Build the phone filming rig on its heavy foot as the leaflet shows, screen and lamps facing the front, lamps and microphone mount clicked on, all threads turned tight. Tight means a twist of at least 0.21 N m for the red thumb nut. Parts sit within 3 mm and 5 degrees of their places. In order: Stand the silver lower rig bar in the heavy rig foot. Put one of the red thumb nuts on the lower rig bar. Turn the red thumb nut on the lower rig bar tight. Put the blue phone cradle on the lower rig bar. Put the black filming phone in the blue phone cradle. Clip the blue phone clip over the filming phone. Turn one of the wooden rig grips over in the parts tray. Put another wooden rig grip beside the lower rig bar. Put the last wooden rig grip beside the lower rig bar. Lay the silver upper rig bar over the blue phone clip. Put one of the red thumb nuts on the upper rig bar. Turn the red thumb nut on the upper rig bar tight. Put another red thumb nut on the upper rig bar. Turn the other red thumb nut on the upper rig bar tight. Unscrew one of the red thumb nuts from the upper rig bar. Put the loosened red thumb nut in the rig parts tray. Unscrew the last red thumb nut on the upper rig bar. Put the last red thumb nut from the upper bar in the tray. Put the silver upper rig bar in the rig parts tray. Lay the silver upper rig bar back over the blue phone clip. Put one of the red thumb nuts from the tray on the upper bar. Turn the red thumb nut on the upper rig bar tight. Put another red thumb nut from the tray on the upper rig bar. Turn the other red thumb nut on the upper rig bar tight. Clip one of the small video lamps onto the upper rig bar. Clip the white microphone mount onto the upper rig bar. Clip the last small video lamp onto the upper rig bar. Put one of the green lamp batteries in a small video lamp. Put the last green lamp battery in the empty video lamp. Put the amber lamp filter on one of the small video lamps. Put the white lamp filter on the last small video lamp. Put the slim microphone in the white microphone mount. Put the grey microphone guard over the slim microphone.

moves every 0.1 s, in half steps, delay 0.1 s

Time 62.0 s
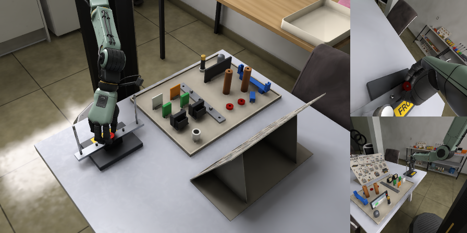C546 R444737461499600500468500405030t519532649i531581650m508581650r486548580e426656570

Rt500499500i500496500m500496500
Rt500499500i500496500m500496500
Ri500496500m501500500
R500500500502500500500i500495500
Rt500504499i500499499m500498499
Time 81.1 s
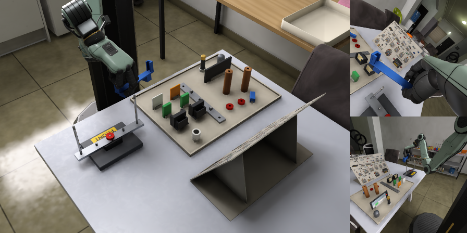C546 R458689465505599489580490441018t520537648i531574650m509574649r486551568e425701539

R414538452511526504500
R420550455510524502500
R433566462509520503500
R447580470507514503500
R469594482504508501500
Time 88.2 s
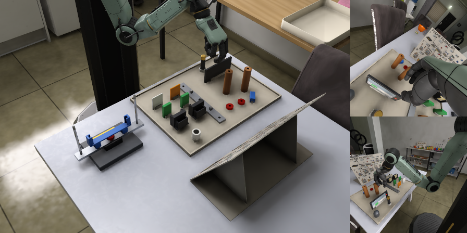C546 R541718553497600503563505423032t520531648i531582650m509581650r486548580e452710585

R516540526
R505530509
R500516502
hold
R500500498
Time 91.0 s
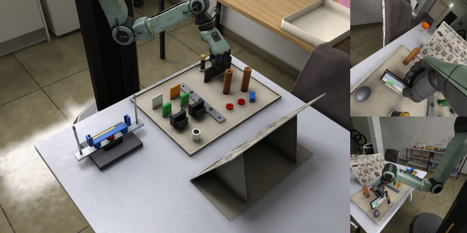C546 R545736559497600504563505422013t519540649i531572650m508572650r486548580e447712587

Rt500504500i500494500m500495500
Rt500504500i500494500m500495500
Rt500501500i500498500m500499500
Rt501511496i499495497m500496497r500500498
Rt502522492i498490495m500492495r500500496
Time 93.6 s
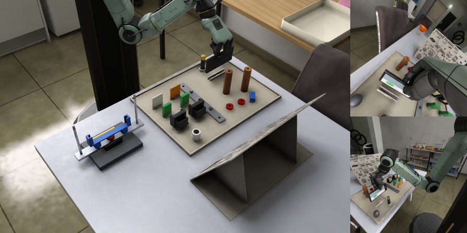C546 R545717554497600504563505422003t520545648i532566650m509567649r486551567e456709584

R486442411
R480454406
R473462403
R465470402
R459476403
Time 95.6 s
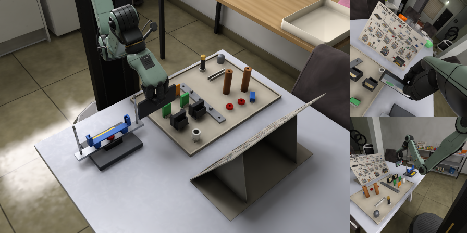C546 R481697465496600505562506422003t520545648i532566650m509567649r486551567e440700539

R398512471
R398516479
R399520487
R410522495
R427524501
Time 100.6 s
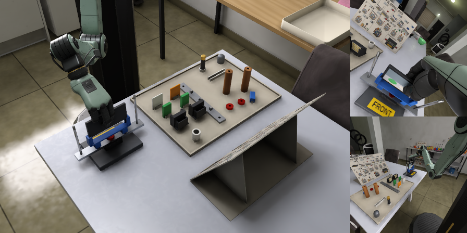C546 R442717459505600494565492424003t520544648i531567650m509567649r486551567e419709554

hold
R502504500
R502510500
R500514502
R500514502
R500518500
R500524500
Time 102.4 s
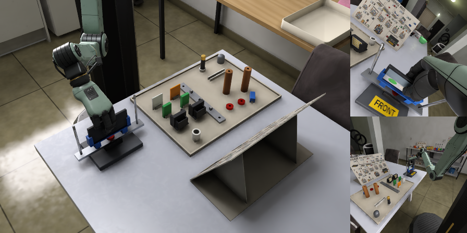C546 R442724459505600494565492424007t520542648i531569650m509569649r486551567e419710558

Rt500493500i500509500m500507500r500499504
Rt500489500i500511499m500510500r500497507
Ri500509500m499509501r500497508
Rt500496501i500504500r500499507
Rr500500505
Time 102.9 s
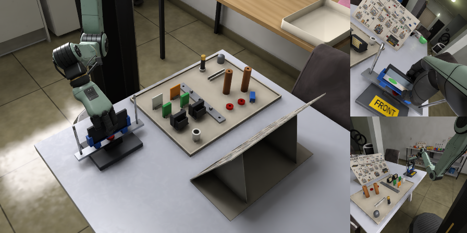C546 R442724459505600494565492424029t520532648i531580650m508580650r486548575e419710558

R500496500
R500478500r500500502
R500456500
R502432502
R509416505502500500500
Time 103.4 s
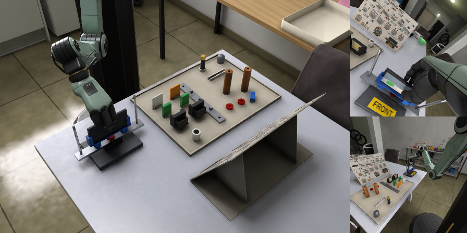C546 R442718459505600494565492424030t520532649i531580650m508581650r486548580e419709555

R530414514502496500500
R555424526502490500500
R576446537502488502500
R591468541502486502500
R596484544502484502500
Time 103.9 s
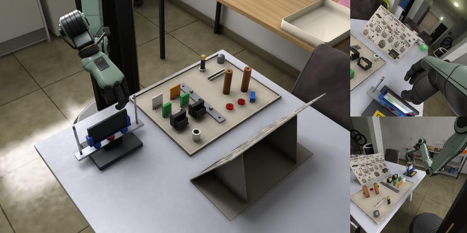C546 R455698465504600495570493429030t520532649i531580650m508581650r486548580e423705546

R596496546502484502500
R596506546502484500500
R596510546502484500500
R596514544502486500500
R596520544502486500500
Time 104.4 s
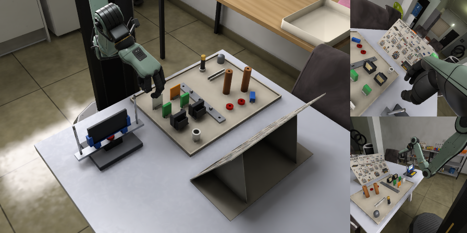C546 R482699478503600497580496440030t520532649i531580650m508581650r486548580e433706549

R594522544502484502500
R592524545502484502500
R592526545502486500500
R592528545502486500500
R593530542500486500500
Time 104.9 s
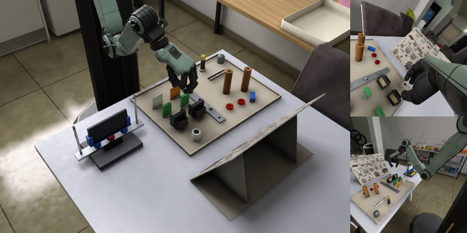C546 R508705490501600499587499451030t520532649i531580650m508581650r486548580e443706554

R591532543500486500500
R591532543500486500500
R591532543500486500500
R591534543500484500500
R589536541500486498500
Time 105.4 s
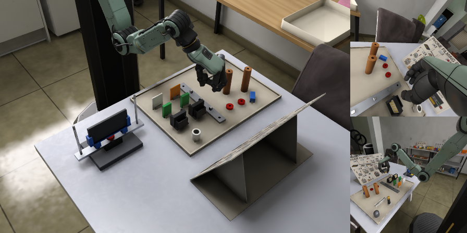C546 R534714502499600500593501464030t520532649i531580650m508581650r486548580e452705558

R589538541500486498500
R589538541500486500500
R589540541502486500500
R587542541502486500500
R587544541500486500500
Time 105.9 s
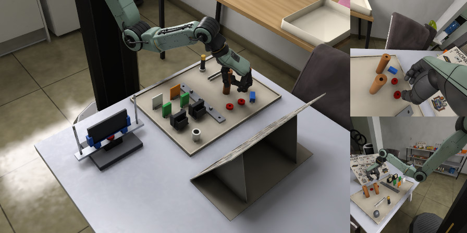C546 R559725514497600501597503477030t520532649i531580650m508581650r486548580e463701560

R585544540500488498500
R574544533500490498500
R559540525500490498500
R535534515
R515526506
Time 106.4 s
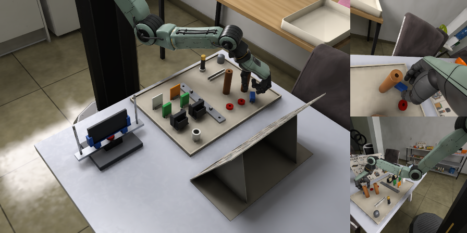C546 R579737524496600501599505488030t520532649i531580650m508581650r486548580e475694561

R504514499500500498500
R500504498
hold
hold
hold
hold
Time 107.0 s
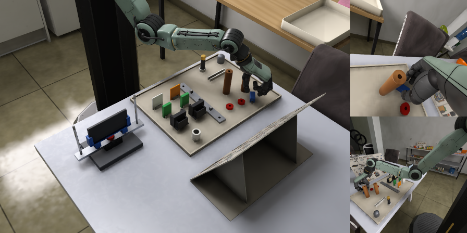C546 R580740524496600501599504488030t520532649i531580650m508581650r486548580e476694562

hold
R500500498
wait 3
R500516500
R500530502498502498500
R498530502
R498520500
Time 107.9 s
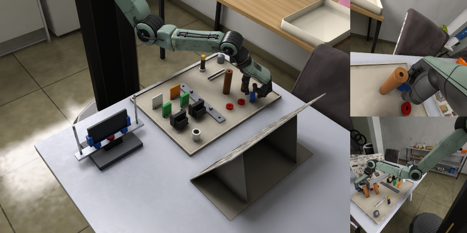C546 R580743524497600500599503487030t520532649i531580650m508581650r486548580e475695562

R500510500500500500500
hold
hold
hold
Rt500505500i500496500m500496500
Rt500506500i500495500m500494500
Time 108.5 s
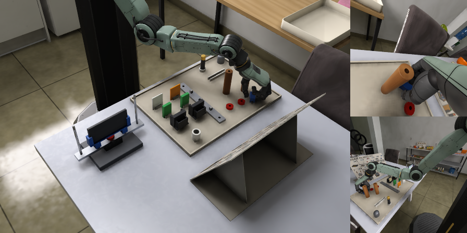C546 R580746524497600500599503487030t520532649i531580650m508581650r486548580e475695562

Rt500506500i500495500m500494500
Rt500506500i500494500m500494500
Rt500506500i500494500m500494500
Rt500503499i500499499m500498499
Rt500508497i499498499m500497498r500500498
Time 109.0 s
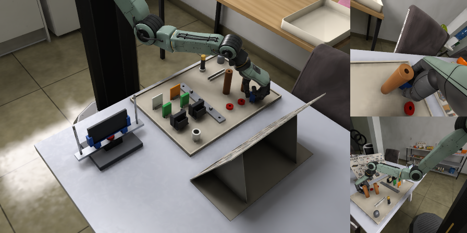C546 R580746524497600500599503487017t520538650i531573651m508573651r486548580e475695562

Rt501513495i499496498m500495497r500500496
Rt501514496i499494498m500494497
Ri499493498m500493497r500500496
Rr500500497
Rr500500497
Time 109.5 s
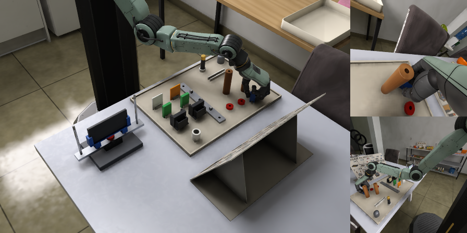C546 R580746524497600500599503487015t520539649i531574650m509573650r486548575e475695562

Rr500501497
R498488498
R491470495500502500500r500501497
R476454487500504500500
R452448477500508500500r500501497
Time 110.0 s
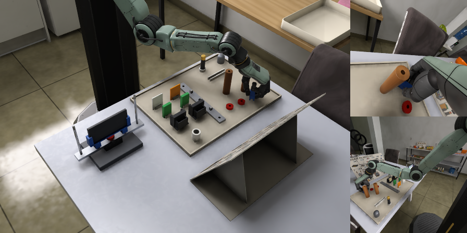C546 R578742523497600500599503486015t520539649i531574650m509573650r486550570e474695562

R430448468500510500500
R420450464502512500500
R415452460502512502500r500501499
R412454457500514502500
R411458457500514502500
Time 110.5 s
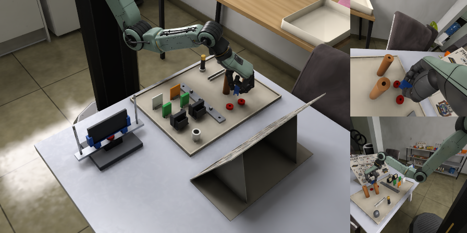C546 R558728514498600500597502476015t520539649i531574650m509573650r486551567e464701562

R411460459500514502500
R411460457500514502500
R409460457501514504500
R409464457503512504500
R409464457502512502500
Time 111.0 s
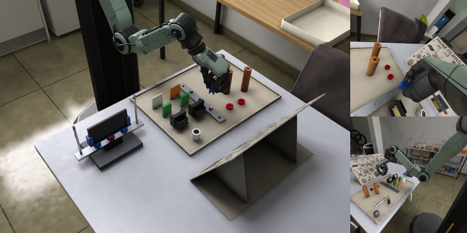C546 R533716502498600500593502463015t520539649i531574650m509573650r486551567e453705560

R408464455500514502500
R408466455500514502500
R409470457500514502500
R406470456500514502500
R406472456500514502500
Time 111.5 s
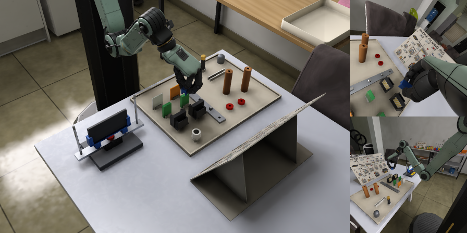C546 R508707491499600500587501451015t520539649i531574650m509573650r486551567e445706555

R406472456500516502500
R406474456500516502500
R404476454500514502500
R404480454500514502500
R404482454500514502500
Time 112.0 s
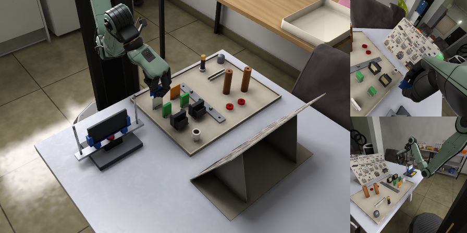C546 R482700478499600501580501440015t520539649i531574650m509573650r486551567e437705548

R404488454500514502500
R404492454500516502500
R404502456500516502500
R407514458500514500500
R419528462498512500500
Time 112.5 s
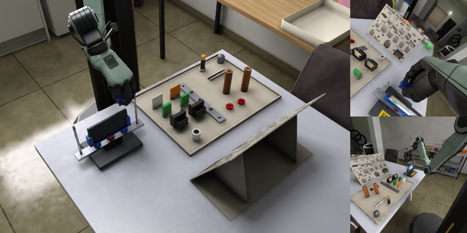C546 R455698466499600501570502429015t520539649i531574650m509573650r486551567e426703542

R441544471498510502500
R465548483500506502500
R485538494
R496524499
R500510500
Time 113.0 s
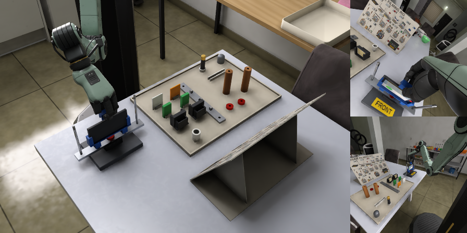C546 R444709461499600502566502425015t520539649i531574650m509573650r486551567e420705545

hold
R502500500498500500500
hold
hold
hold
R500504502
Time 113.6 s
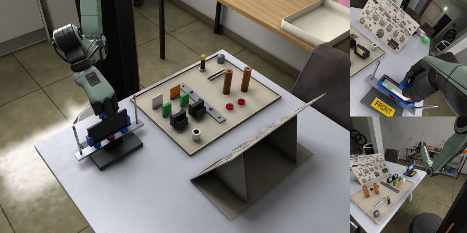C546 R444709460499600501566501425015t520539649i531574650m509573650r486551567e420705546

R501510504498500498500
R500512502
R498514502
R498514500
R500512500
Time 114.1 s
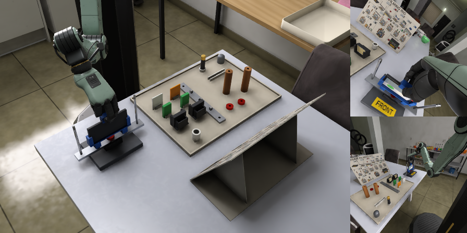C546 R444712461499600500566500425015t520539649i531574650m509573650r486551567e420706549

R500508500
hold
R500502500
hold
Rt501510498i499495499m499495498
Rt500503499i500498499m500498499
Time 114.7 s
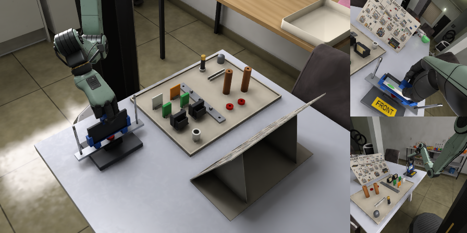C546 R444713461499600500566500425015t520539649i531574650m509573650r486551567e420707550

Rt500499500i500501500m500501500
hold
Ri500501500m500501500
Rt500499500i500501500m500501500
Rt500497500i500503500m500503500
Rt500493500i500507500m500507500r500499504
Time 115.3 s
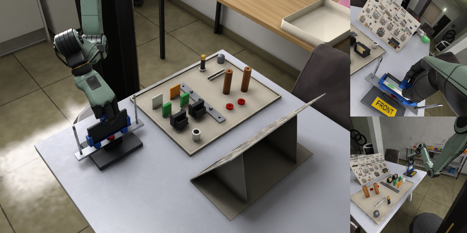C546 R444714461499600500566500425019t520537649i531576650m509575650r486551567e420707550

R500500500500500498500t500491500i500509500m500509500r500499506
Rr500499506
Rr500499507
Rr500499506
Rr500499505
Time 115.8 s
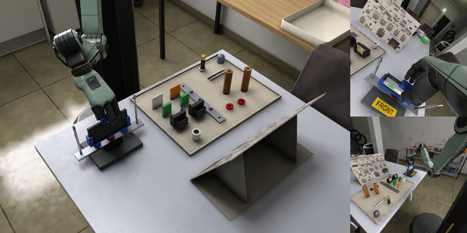C546 R444714461500600500566499425038t520528649i531585650m509585650r486550575e420707550

hold
R500496500
R500478500
R505458503
R522442513
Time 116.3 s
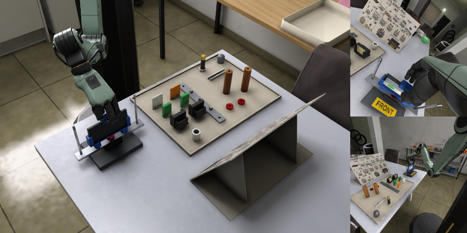C546 R444712461500600500566500425039t520528649i531585650m509585650r486549580e420707549

R543438528
R565450543
R581468552502500502500
R588484557
R588490559502502500500
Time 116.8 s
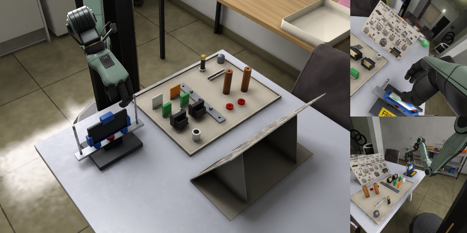C546 R457698470500600500566500425039t520528649i531585650m509585650r486549580e426705546

R588496559
R588502559
R588504559502500500500
R588506559
R588510557
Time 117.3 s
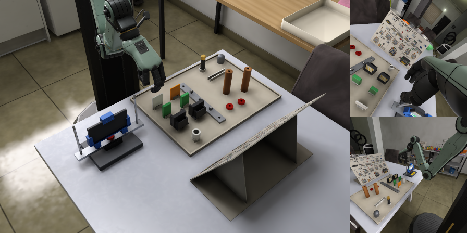C546 R482697486499600500565501424039t520527649i531585650m509585650r486549580e437707554

R588510557
R588512559502500500500
R588514559
R588516557
R588516557
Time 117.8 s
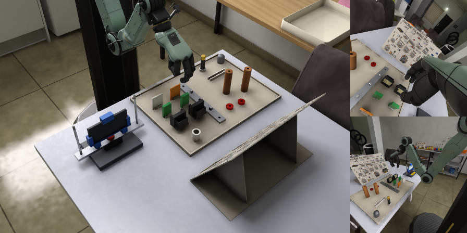C546 R507701502498600501564502423039t520528649i531585650m509585650r486549580e446708563

R588518557500502500500
R586518558
R586520558
R586524558502500498500
R585526556
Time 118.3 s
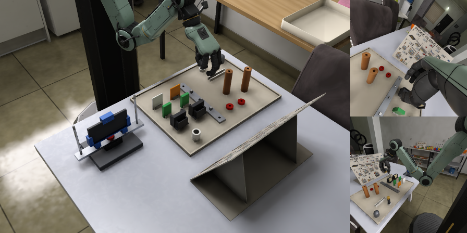C546 R531706518497600501563503423039t520527649i531585650m509585650r486549580e456707570

R583526554
R572528550502500500500
R559528540
R536528525
R514524510
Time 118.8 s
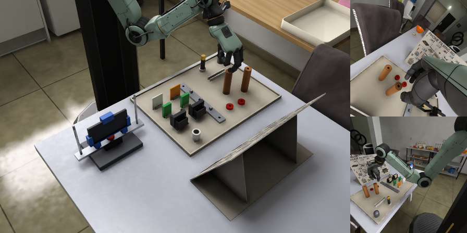C546 R552714533497600503563504423039t520527649i531585650m509585650r486549580e465704575

R502514502
hold
hold
hold
R500514498
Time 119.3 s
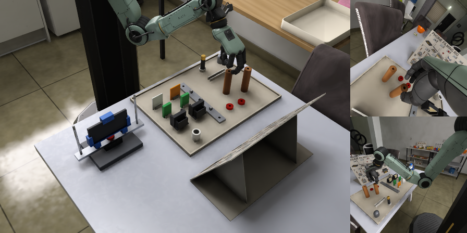C546 R554717534498600503563504423039t520527649i531585650m509585650r486549580e464705576

R499528496498500498500
R498532498
R498528500
R500522500
R500516500
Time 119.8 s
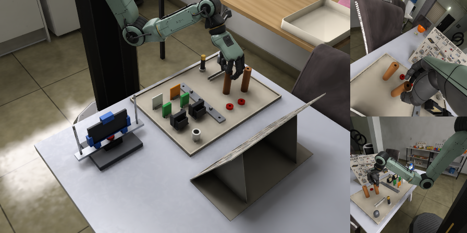C546 R554724534498600502563503423039t520527649i531585650m509585650r486549580e461706577

R500508500
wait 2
Rt500503500i500498500m500498500
Rt500506500i500495500m500494500
Ri500495500
Rt500505500i500494500m500494500
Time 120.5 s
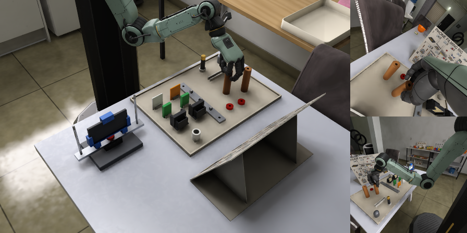C546 R554726534498600502563502423033t520530649i531583650m509582650r486549580e460707577

Rt500505500i500495500m500494500
Ri500494500m500494500
Rt500499500i500499500m500497500
Rt500507498i499497499m499498498r500500499
Rt501514496i499496498m499496497r500500496
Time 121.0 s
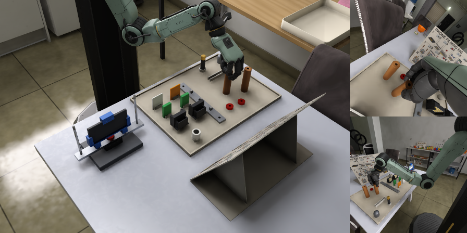C546 R554725533499600502563502423023t520533649i531576650m509575651r486549580e460707577

Rt501518495i499493498m499494497
Rt501516496r500500496
Ri499492498m500493498r500500497
Rt501514496r500500497
Rr500501497
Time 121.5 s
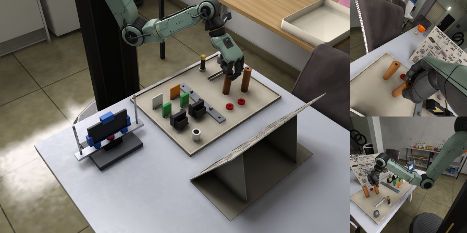C546 R554726534498600502563502423020t520537648i531577650m508575650r487549574e460707577

hold
Rr500501497
R500494500e500492500
R500482500r500501497e500480500
R500468500e502468500
